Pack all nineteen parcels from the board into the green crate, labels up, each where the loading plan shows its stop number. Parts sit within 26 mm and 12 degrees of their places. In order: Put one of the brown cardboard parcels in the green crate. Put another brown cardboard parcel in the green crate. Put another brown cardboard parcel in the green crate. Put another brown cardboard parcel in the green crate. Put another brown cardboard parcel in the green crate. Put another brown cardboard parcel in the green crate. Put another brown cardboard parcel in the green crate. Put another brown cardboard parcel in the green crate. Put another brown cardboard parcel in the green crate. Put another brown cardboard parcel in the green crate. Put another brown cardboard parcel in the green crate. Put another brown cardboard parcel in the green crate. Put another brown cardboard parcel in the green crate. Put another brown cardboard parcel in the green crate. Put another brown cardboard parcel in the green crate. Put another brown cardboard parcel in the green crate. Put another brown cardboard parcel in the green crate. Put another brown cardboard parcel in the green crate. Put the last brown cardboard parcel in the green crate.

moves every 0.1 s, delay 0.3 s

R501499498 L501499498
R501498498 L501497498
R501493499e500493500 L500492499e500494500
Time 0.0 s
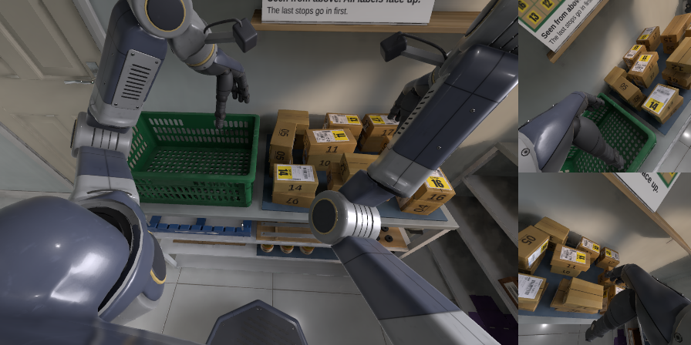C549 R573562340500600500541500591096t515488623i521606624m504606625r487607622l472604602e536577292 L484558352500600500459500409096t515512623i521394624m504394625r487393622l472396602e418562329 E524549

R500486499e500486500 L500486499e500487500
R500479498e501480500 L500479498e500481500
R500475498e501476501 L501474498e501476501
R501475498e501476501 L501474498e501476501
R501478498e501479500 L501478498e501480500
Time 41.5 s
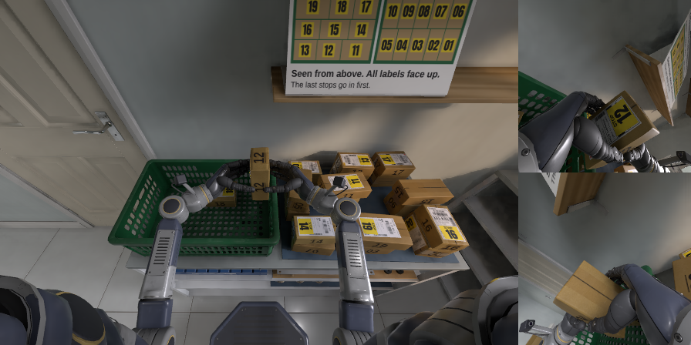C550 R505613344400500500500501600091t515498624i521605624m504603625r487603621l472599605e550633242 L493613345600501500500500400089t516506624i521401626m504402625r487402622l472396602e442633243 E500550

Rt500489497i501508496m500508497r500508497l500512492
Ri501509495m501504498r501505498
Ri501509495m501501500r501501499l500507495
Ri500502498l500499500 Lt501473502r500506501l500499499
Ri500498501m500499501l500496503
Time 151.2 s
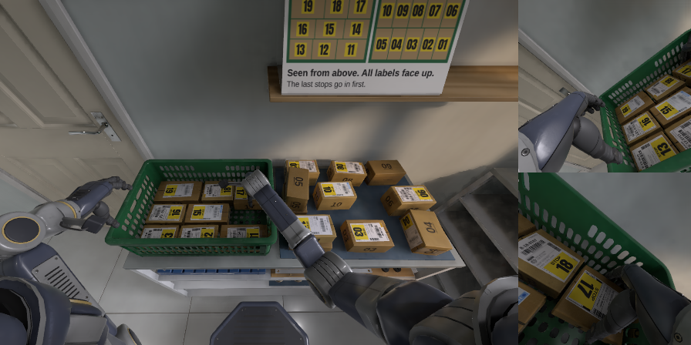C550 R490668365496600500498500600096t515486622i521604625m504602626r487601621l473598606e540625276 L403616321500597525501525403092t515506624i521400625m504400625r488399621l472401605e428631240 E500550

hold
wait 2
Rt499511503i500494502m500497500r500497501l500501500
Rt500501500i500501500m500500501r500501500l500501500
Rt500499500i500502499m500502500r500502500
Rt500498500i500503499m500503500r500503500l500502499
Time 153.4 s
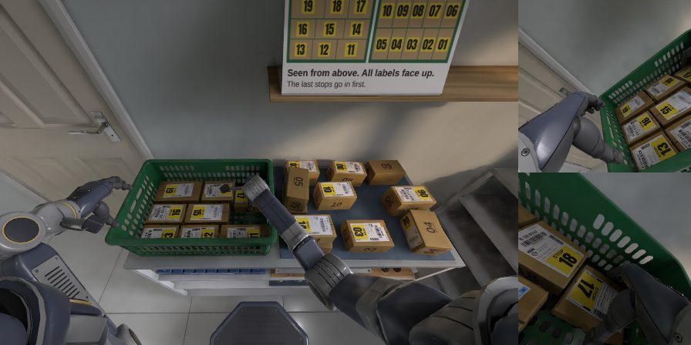C550 R490671365496600500498500600096t515483621i521609623m504611623r487612619l472607600e541625276 L403616321500597525501525403092t515506624i521400625m504400625r488399621l472401605e428631241 E500550

R500498494515501498500
R500498493515501498500
R500498494514500499500
R500499495510500499500t500509504i500492503m500491503r500492503l500494504
Rt500513504m500488503r500489503
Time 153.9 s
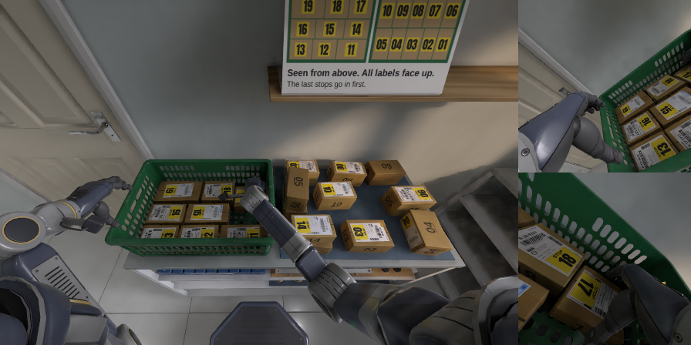C550 R490670364499598519500481598096t515483621i521609623m504611623r487612619l472607600e543629267 L403616321500597525501525403092t515506624i521400625m504400625r488399621l472401605e428631241 E500550

R501499498t500512503m500489502r500490502
Rt500499500i501496500m500495500r500493501l500496502
R501500502t500497500i501500500m500502500
R501500509t500507502i500496501m500498500r500499500l500499500
R501500513t500504501i500500499m500500499r500501500
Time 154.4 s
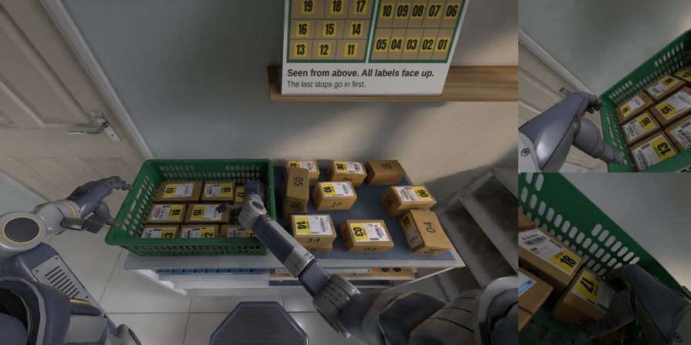C550 R489670363500595530499470595091t515494624i520601626m504599626r487601621l472601604e545630264 L403616321500597525501525403092t515506624i521400625m504400625r488399621l472401605e427631241 E500550

R501500515l500501500
R501500511i500501499m500501500l500499501
R501499505501500500500i500501500
Rl499500500
Rt500502500l500501499
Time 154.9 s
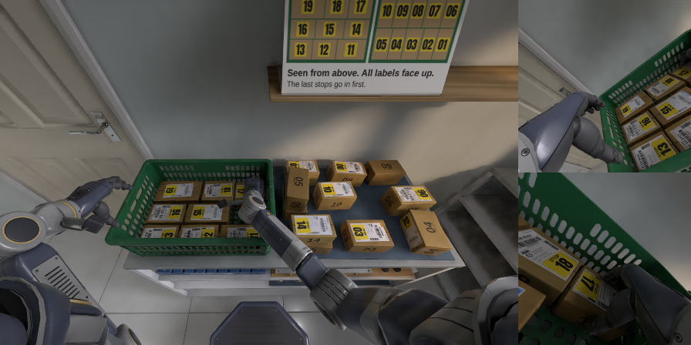C550 R489670369500595530499470595090t515494625i521599625m504599625r487600622l472600605e543628269 L403616321500597525501525403092t515506624i521400625m504400625r488399621l472401605e428631241 E500550

Rt500503500
R501500500
R501498499t500503500
R501489496
R501479493
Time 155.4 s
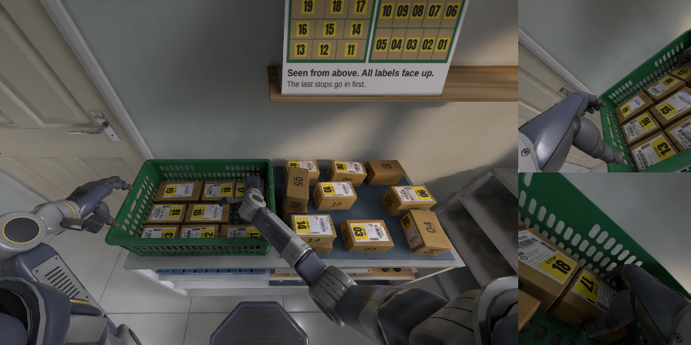C550 R489670369500595531499469595091t515493624i521599625m504599625r487600622l473596606e543628269 L403616321500597525501525403092t515506624i521400625m504400625r488399621l472401605e428631241 E500550

R501468493t499502501
R501460494t500500501
R501453496t500499500
R501450498
R503449497
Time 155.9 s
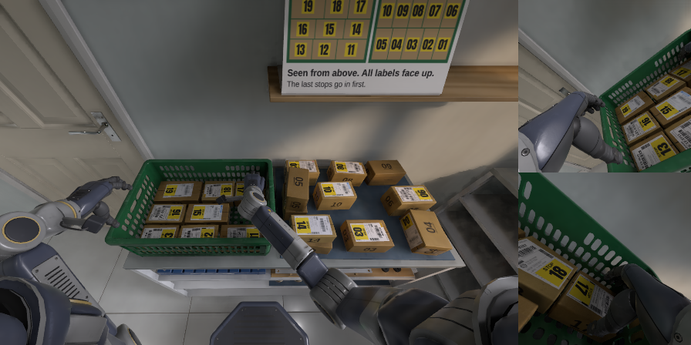C550 R490660367500595531499469595089t515496624i521599625m504599625r487600622l473596606e543629268 L403616321500597525501525403092t515506624i521400625m504400625r488399621l472401605e427631241 E500550

R507450495499500500500
R517457487497500500500
R527467479496500500500t500497500i500503500m500503500r500503500l499506497
R535483473494499500500
R540497470493499500500l499505498
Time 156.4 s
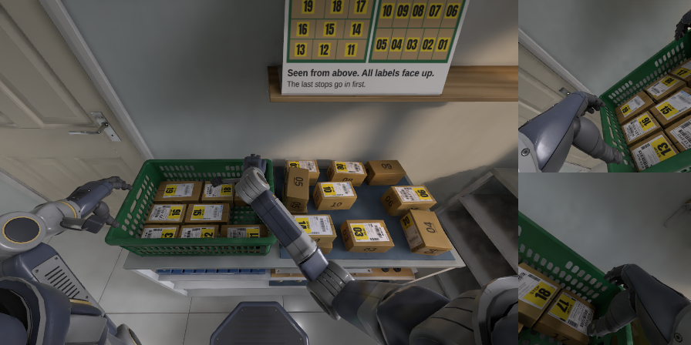C550 R492633365500595530499470595090t515495624i521599625m504599625r487600622l473596606e541627273 L403616321500597525501525403092t515506624i521400625m504400625r488399621l472401605e428631241 E500550

R541506469493500500500
R541509468493500500500
R541510469493500500500
R540510469493500500500
R540510469494500499500
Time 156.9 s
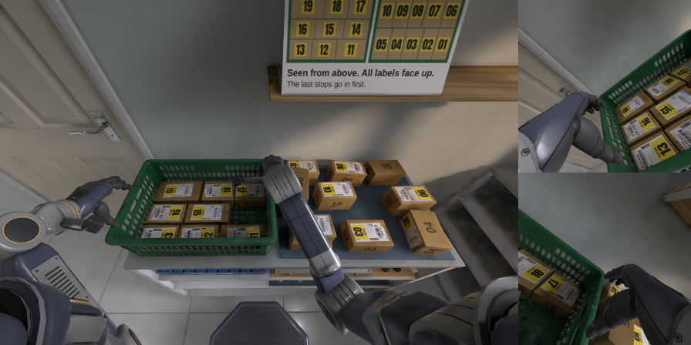C550 R511629350499598519498481598096t515492624i521602625m504602625r487603622l472602604e548631261 L403616321500597525501525403092t515506624i521400625m504400625r488399621l472401605e427631241 E500550

R540510469494500499500
R540509469493500500500
R539509470493500500500
R532507475495499500500
R523505482496499500500
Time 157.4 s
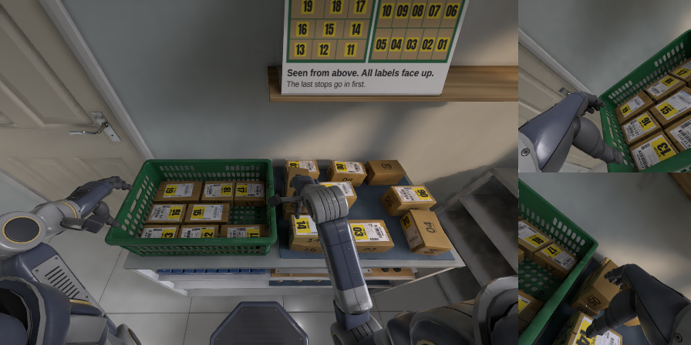C550 R532634333499600508498492600096t515492624i521602625m504602625r487603622l472602604e552633243 L403616321500597525501525403092t515506624i521400625m504400625r488399621l472401605e427631241 E500550

R512503490
R504501496
hold
hold
R500510499
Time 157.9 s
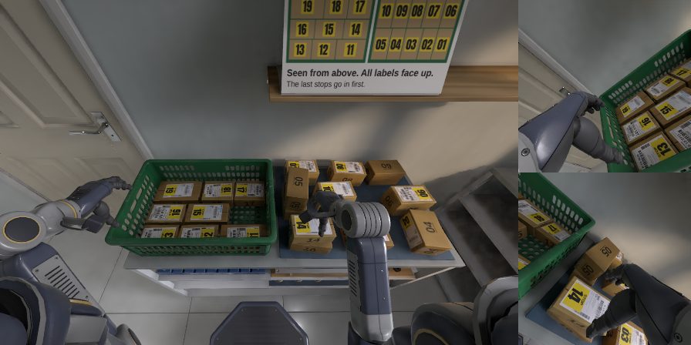C550 R545637323499600500497499600096t515492624i521602625m504602625r487603622l472602604e552633236 L403616321500597525501525403092t515506624i521400625m504400625r488399621l472401605e427631241 E500550

R500520498500501499500
R500527498
R500528498
R501526498
R501521499
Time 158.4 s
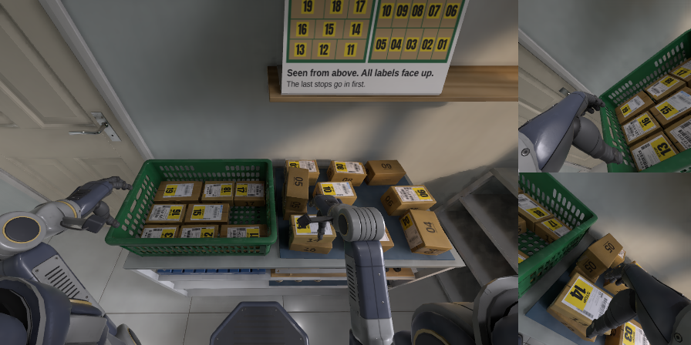C550 R545644323500600500498500600096t515492624i521602625m504602625r487603622l472602604e552632230 L403616321500597525501525403092t515506624i521400625m504400625r488399621l472401605e427631241 E500550

R501511499
hold
hold
R500500499t500504500i500497500m500496500r500496500
Rt500505500m500495500r500495500
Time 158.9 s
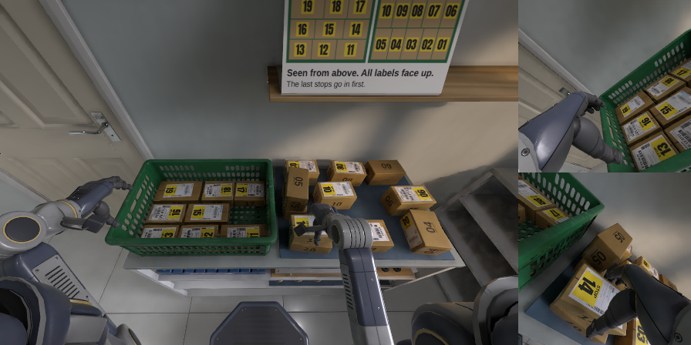C550 R545653323500600500498500600096t515492624i521602625m504602625r487603622l472602604e552630225 L403616321500597525501525403092t515506624i521400625m504400625r488399621l472401605e427631241 E500550

Rt500505500i500496500m500495500r500495500
Rt500505500i500496500m500495500r500495500
Rt500505500i500495500m500501500r500495500
Rt500505500i500496500m500501500r500495500
Rt500505501i500499500m500498500r500499500l500503498
Rt500516501i500494501m500494500r500498500
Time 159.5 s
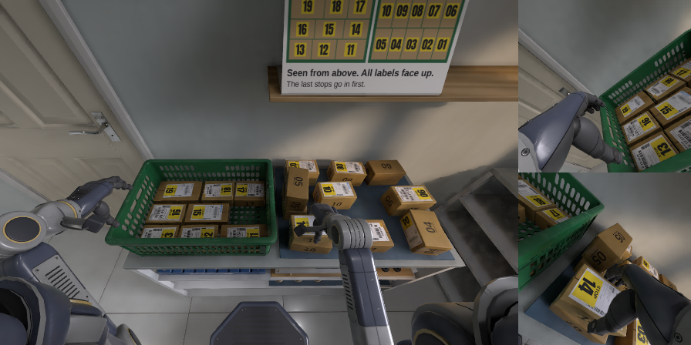C550 R545653323500600500498500600083t515498624i521597626m504596625r487596622l472602604e552630224 L403616321500597525501525403092t515506624i521400625m504400625r488399621l472401605e427631241 E500550

Rt500526500i500489502m500492500r500497500
Rt500528500i500487502m500493500r501496500l500502499
Rt500528499i500485501m500491500r501495501
hold
Rl500498501
Rr500496500
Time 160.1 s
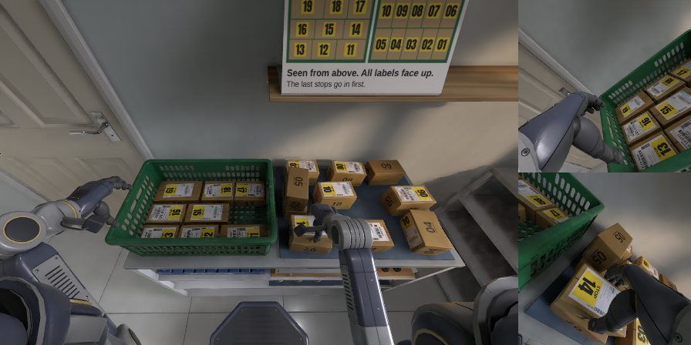C550 R545653323500600500498500600079t516501625i521595626m504595625r488595622l472606601e552630224 L403616321500597525501525403092t515506624i521400625m504400625r488399621l472401605e427631241 E500550

hold
R501497499l500501499
R501487499
R501474499
R500460499
R500449500
R498445500
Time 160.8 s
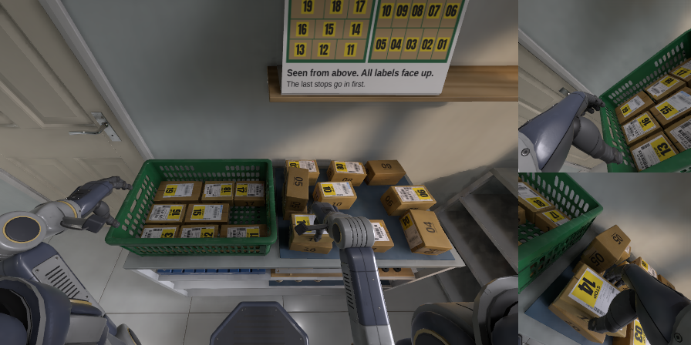C550 R545648323500600500498500600079t516501625i521595626m504595625r487595621l472605601e552631227 L403616321500597525501525403092t515506624i521400625m504400625r488399621l472401605e427631241 E500550

R494447502
R479460507
R463475513
R454490517
R450499518
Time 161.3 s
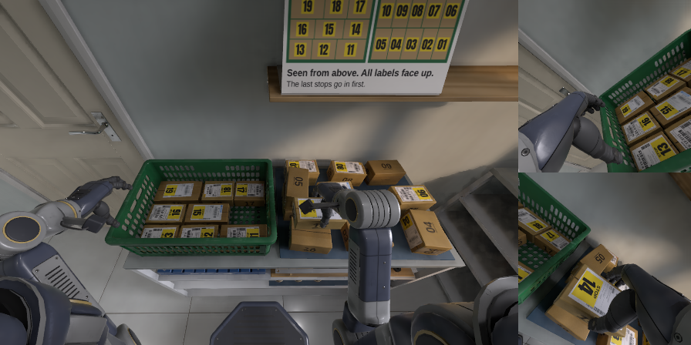C550 R541622324500600501498499600079t516501625i521595626m504595625r487595621l472605601e551633253 L403616321499597525501525403092t515506624i521400625m504400625r488399621l472401605e427631241 E500550

R449503518500500500500
R450504519
R450504519
R450504519
R451506518
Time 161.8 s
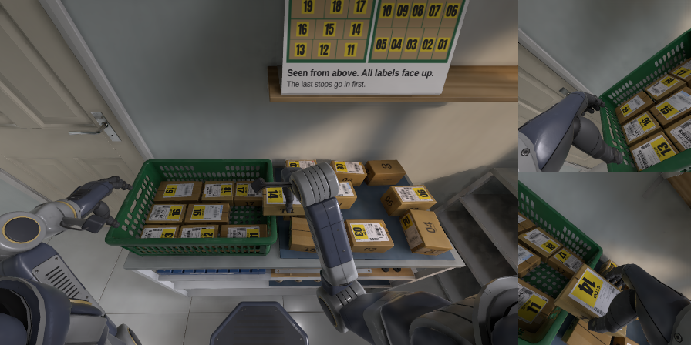C550 R514621334501600500498500600079t516501625i521595626m504595625r487595621l472605601e545629268 L403616321500597525501525403092t515506624i521400625m504400625r488399621l472401605e427631241 E500550

R453511517
R465525513
R479540508
R492550502t499527499m501492500r501495501l500501500
R500551499
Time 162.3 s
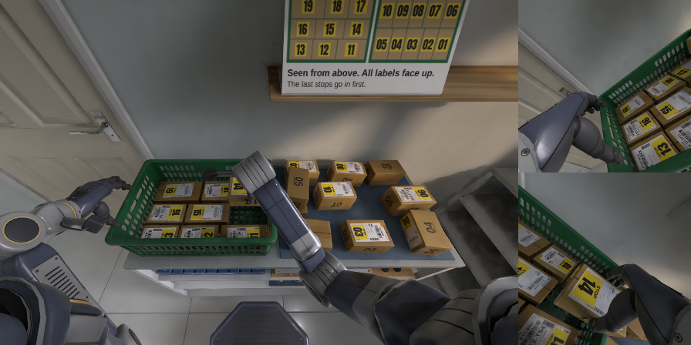C550 R489628344501600500498500600079t516501625i521595626m504595625r487595621l472605601e537624277 L403616321500597525501525403092t515506624i521400625m504400625r488399621l472401605e428631240 E500550

R503544498
R502533499500501500500r500496500l500498501
R502517499
R501505499
hold
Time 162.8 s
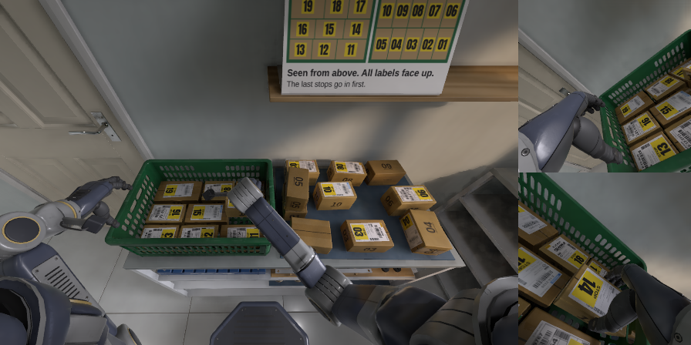C550 R486652345501600500499500600079t515501625i521595626m504596625r488596622l472606601e541628268 L403616321500597525501525403092t515506624i521400625m504400625r488399621l472401605e427631241 E500550

Ri499486501r500495501l500502499
hold
hold
R505507499r500496500l500498501
R508516499501500501500
R506523499
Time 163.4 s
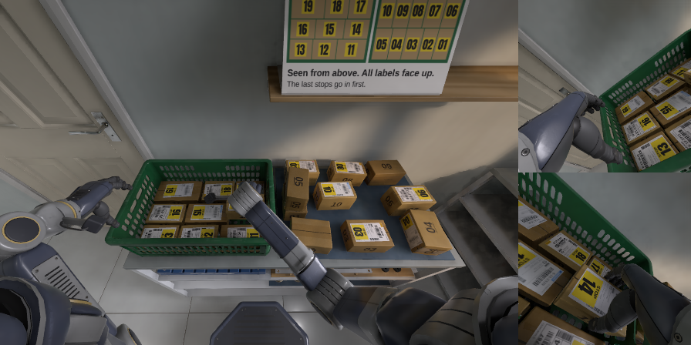C550 R486654345501600500499500600079t515501625i521595626m504596625r487596622l472606601e541629268 L403616321500597525501525403092t515506624i521400625m504400625r488399621l472401605e427631241 E500550

R502525499l500501499
R501521499
R501514499
R501507499
hold
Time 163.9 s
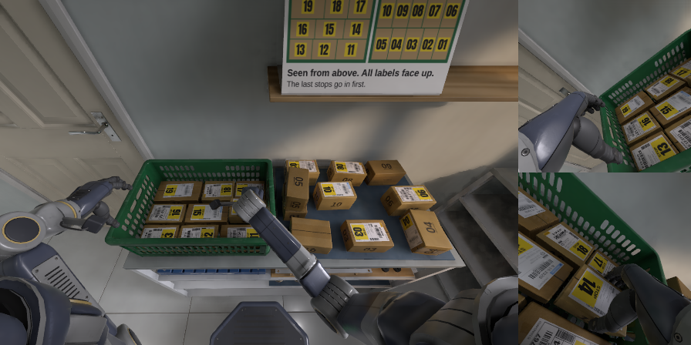C550 R488664345500600500499500600079t515501625i521595626m504596625r487596622l472605602e544630264 L403616321500597525501525403092t515506624i521400625m504400625r488399621l472401605e427631241 E500550

hold
R500500499t500514501i500493501m500496500r500498500
Rt500499500i500499500m500499500r500499500
Rt500498500i500501500m500501500r500501500l500502499
Rt500498500i500503500m500503500r500503500l500503498
Rt500498500m500505500r500505500l500504497
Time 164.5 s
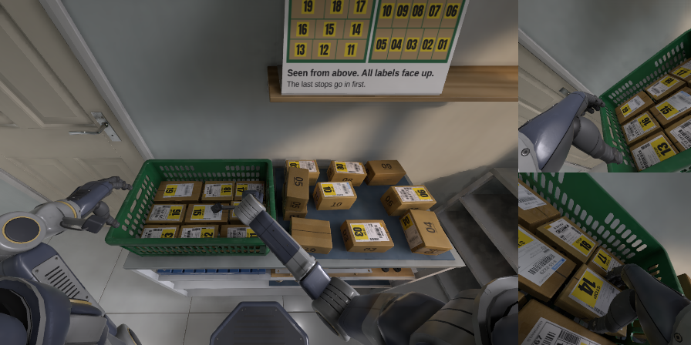C550 R488667345500600500499500600081t515500625i521596626m504596625r487596621l472605601e544630263 L403616321500597525501525403092t515506624i521400625m504400625r488399621l472401605e428631241 E500550

Ri500503500m500503500l500501499
Rt500498500i500501500l500498501
Rm500502500l500495503
Rt500499500l500494504
Rl500495504
Rm500503500l500494504
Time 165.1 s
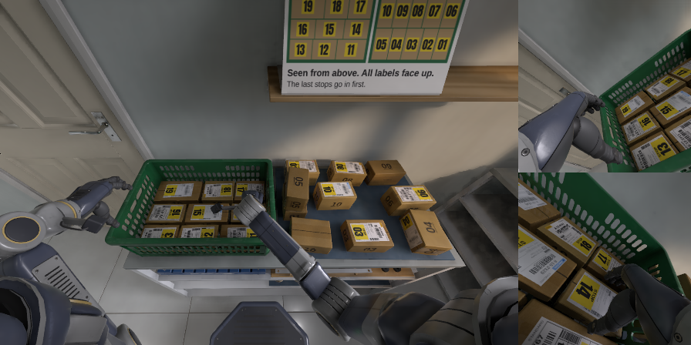C550 R488667345500600500499500600088t515496625i521600626m504598626r487601621l472607600e544630263 L403616321500597525501525403092t515506624i521400625m504400625r488399621l472401605e428631241 E500550

hold
Rt501499500
R501493499m500504500
R501482500t501500500
R501468500t500499500m500501500
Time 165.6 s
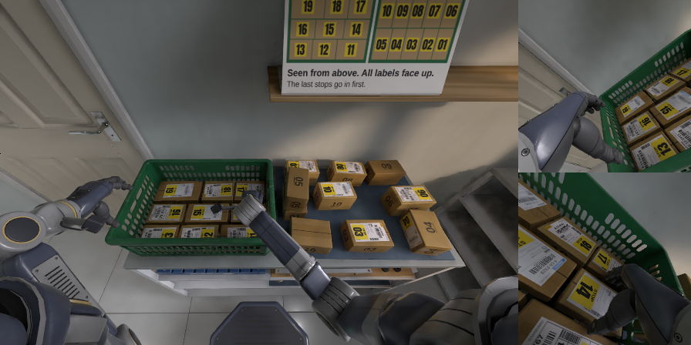C550 R488667345500600500499500600089t515495625i521599626m504599626r487601621l472599605e544630263 L403616321500597525501525403092t515506624i521400625m504400625r488399621l472401605e427631241 E500550

R501457499m500498500l500501500
R502450500500498500500i500501500
R506448501500495500500l500501499
R512453504501491501500
R518463507502486502500
